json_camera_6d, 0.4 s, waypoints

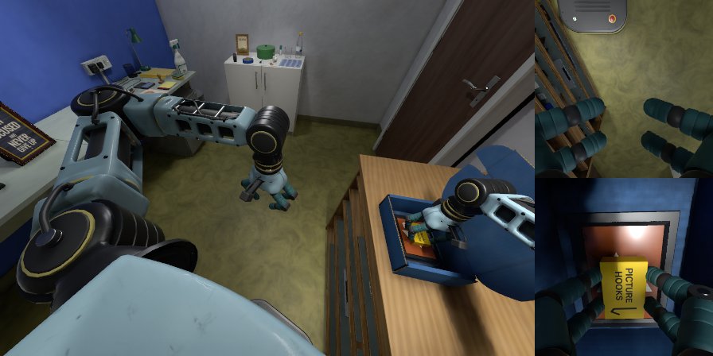R 487 177 569, 0 65 76, -97 -18 16, 39, tips 19 -27 130, 19 28 131, -19 28 131, -19 -27 131. L 2 60 484, 0 65 76, -83 -43 36, 32, tips 19 24 109, 19 -24 109, -19 -24 109, -19 24 109. Base. Camera 1418, 0 -65 -76
{"right": {"position": [0.487, 0.177, 0.569], "rotation": [-0.235, 0.738, -0.633, -0.972, -0.176, 0.156], "gripper": 0.039, "thumb": [0.019, -0.027, 0.130], "index": [0.019, 0.028, 0.131], "middle": [-0.019, 0.028, 0.131], "ring": [-0.019, -0.027, 0.131]}, "left": {"position": [0.002, 0.060, 0.484], "rotation": [-0.563, 0.629, -0.536, -0.827, -0.430, 0.364], "gripper": 0.032, "thumb": [0.019, 0.024, 0.109], "index": [0.019, -0.024, 0.109], "middle": [-0.019, -0.024, 0.109], "ring": [-0.019, 0.024, 0.109]}, "base": [0.000, 0.000, 0.000]}

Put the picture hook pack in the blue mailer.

{"right": {"position": [0.487, 0.178, 0.568], "rotation": [-0.235, 0.738, -0.633, -0.972, -0.176, 0.156], "gripper": 0.044, "thumb": [0.019, -0.031, 0.130], "index": [0.019, 0.031, 0.131], "middle": [-0.019, 0.031, 0.131], "ring": [-0.019, -0.031, 0.131]}, "left": {"position": [0.002, 0.060, 0.484], "rotation": [-0.563, 0.629, -0.536, -0.826, -0.429, 0.364], "gripper": 0.032, "thumb": [0.019, 0.024, 0.109], "index": [0.019, -0.025, 0.109], "middle": [-0.019, -0.024, 0.109], "ring": [-0.019, 0.024, 0.110]}, "base": [0.000, 0.000, 0.000]}
